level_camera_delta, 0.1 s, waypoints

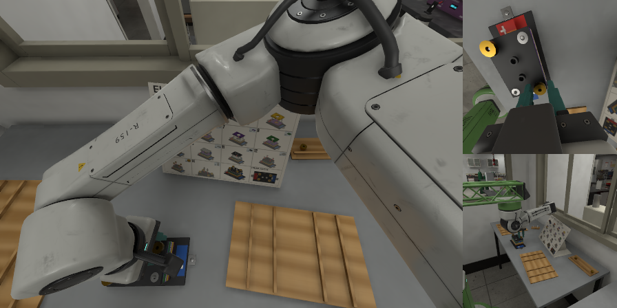R -174 424 6, 0 100 0, 10 0 100, 31. Base. Camera 528, 0 85 52, 100 0 0

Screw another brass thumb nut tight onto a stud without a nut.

R500499499500502500469 B500499500
